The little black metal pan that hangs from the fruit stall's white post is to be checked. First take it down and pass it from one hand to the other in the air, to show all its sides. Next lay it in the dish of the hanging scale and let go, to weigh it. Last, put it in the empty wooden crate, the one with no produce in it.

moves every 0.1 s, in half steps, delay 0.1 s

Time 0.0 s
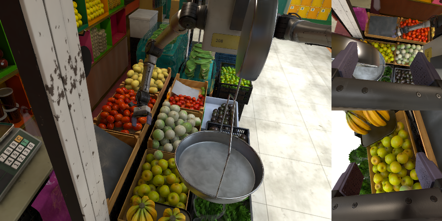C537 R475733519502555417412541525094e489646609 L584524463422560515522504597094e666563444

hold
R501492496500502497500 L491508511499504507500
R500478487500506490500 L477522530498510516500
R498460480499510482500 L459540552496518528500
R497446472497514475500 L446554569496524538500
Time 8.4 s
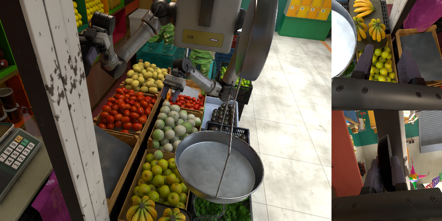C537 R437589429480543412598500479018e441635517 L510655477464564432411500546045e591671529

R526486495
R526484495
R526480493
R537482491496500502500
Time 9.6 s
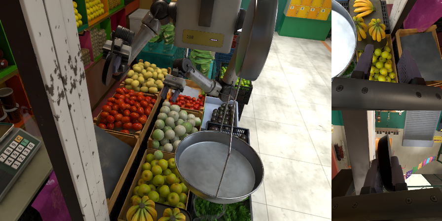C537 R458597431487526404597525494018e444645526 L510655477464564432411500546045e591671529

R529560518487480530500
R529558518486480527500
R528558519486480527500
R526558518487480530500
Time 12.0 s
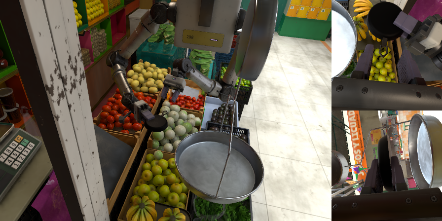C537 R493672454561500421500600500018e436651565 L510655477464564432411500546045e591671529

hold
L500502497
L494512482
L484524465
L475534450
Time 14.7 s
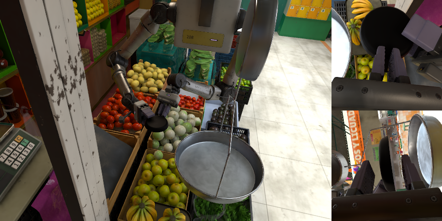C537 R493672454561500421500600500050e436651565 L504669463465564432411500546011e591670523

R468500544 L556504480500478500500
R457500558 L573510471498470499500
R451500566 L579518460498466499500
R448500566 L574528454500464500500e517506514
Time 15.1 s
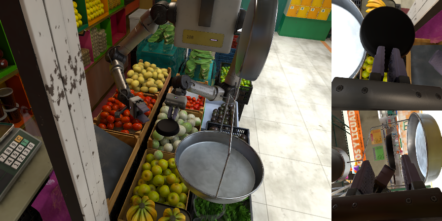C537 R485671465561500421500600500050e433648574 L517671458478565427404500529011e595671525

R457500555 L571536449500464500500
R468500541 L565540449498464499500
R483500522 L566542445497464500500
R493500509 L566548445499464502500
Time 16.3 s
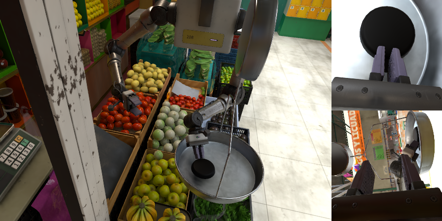C537 R476672476561500421500600500050e429642587 L552710434519564426403500475011e603672523

L502528501
L502524501
L500518500
hold
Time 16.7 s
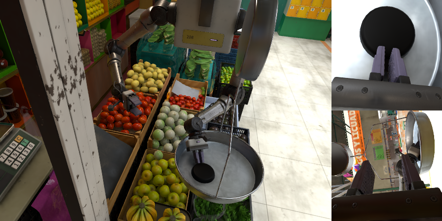C537 R476672476561500421500600500050e429642587 L553716434519564426403500475011e603672523

hold
hold
hold
L500500500500500500534
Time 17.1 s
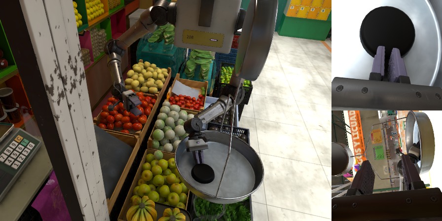C537 R476672476561500421500600500050e429642587 L553717434519564426403500475011e603672523

hold
hold
hold
hold
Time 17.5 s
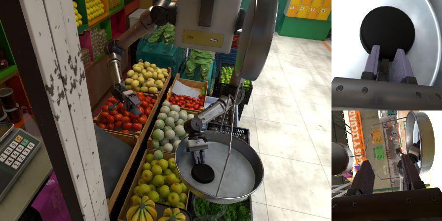C537 R476672476561500421500600500050e429642587 L553717434519564426403500475031e603672523

hold
hold
hold
L500496503
L498478509
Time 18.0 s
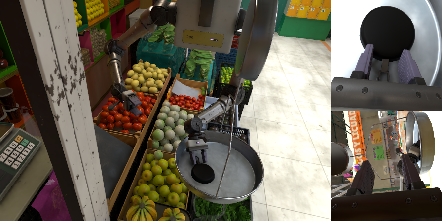C537 R476672476561500421500600500050e429642587 L553716434519564426403500475045e603672523

L496458518e500504520
L494440523
L492432527
L494442521
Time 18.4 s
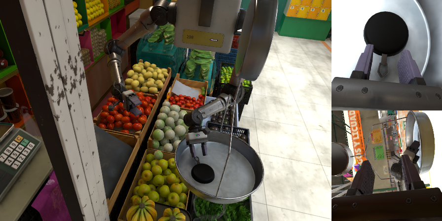C537 R476672476561500421500600500050e429642587 L552706438519564426403500475045e603673527

L496460515
L499482507
hold
hold
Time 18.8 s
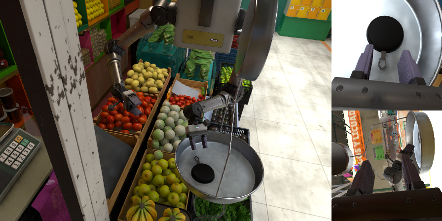C537 R476672476561500421500600500050e429642587 L551699441519564426403500475045e604673529

hold
L498502499
L502518491
L504536482498500499500
L508550476496500499500
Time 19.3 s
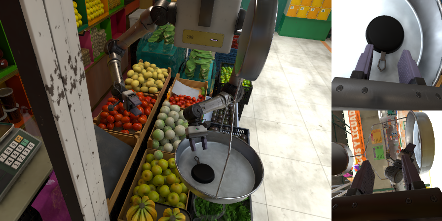C537 R476672476561500421500600500050e429642587 L551702439519564426403500475045e603673528

L507556475496500499500
L506548479
L503534487497500500460
L502526494499500502460
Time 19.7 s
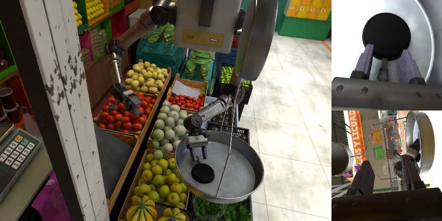C537 R476672476561500421500600500050e429642587 L553712434520562424403500475045e603673525

L501522496500500500460
L501514496
hold
L500500500500500500464
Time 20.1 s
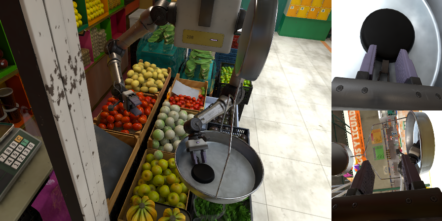C537 R476672476561500421500600500050e429642587 L553717434520561424403500475031e603672523

hold
hold
hold
L502496501
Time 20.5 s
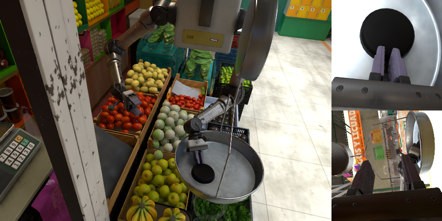C537 R476672476561500421500600500050e429642587 L553716434520561424403500475012e603672523

L500476500
L499452502498498499500
L496426502497496500500
L492410507497496500500
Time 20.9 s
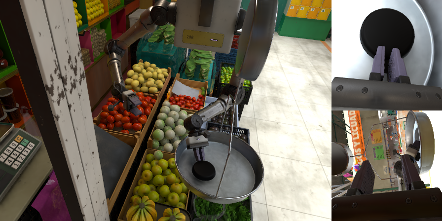C537 R476672476561500421500600500050e429642587 L553709434521561424403500474011e603672524

L485410516496496499500
L476420524497496498500
L476440527497496498500
L481460521e478498516
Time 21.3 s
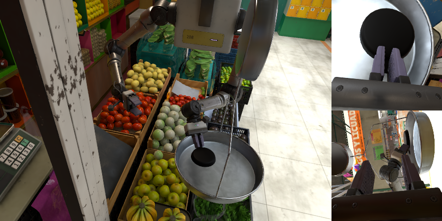C537 R476672476561500421500600500050e429642587 L549691438523560423404500471011e601672526

L490480513497498500500
hold
hold
hold
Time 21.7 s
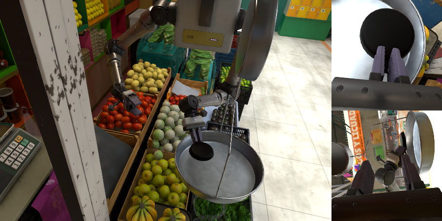C537 R476672476561500421500600500050e430642587 L547687440524559423405500470011e598672528

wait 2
B500500498
B500499491
B500497480
B500494469
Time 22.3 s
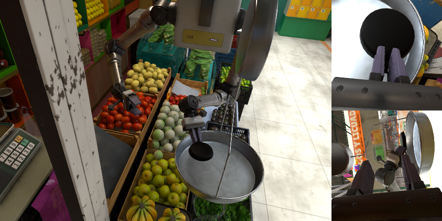C537 R475672477560500420500600500050e430642588 L546687440523559423404500471011e597672528

B500492460
B501490451
B501489443
B501487436
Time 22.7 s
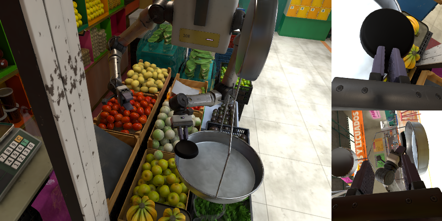C537 R462672488551500414500600500050e430642603 L528688443514559420402500482011e589672524

B503486430
B504485426
B504485423
B505485421
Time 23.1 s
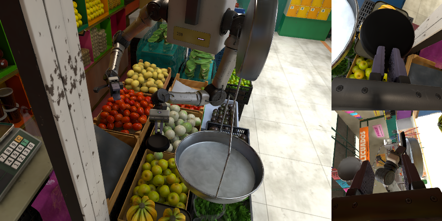C537 R442671509532500405500600500050e434642629 L497687452497559419400500503011e574672519

B506485420
B507485421
B508486423
B508488427
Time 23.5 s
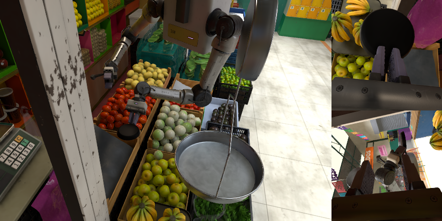C537 R425672539508500400500600500050e446642657 L465688470478559422404500527011e555672516

B508489432
B508491438
B507492446
B506493454
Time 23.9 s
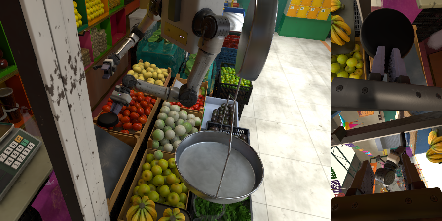C537 R415672565487500401500600500050e460642676 L440688489462559428411500546011e538672515

B505495463
B504497473
B503499483
hold
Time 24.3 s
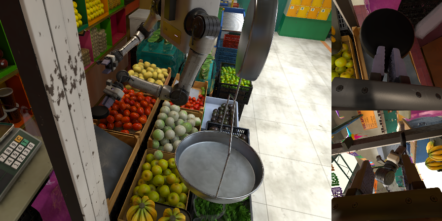C537 R412671580476500403500600500050e470642685 L428688502454559433417500556011e528672516

hold
hold
hold
hold
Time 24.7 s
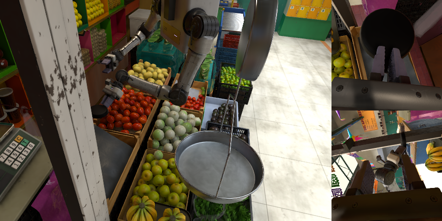C537 R412672581474500403500600500050e471642685 L427688503454559434418500557011e527672516

hold
R500502500 L500502500
R500508500e500508500 L500508500e500508500
R500518500e500520500 L500518500e500520500
R500528500e500530500 L500528500e500530500
R500536500e500536500 L500534500e500536500
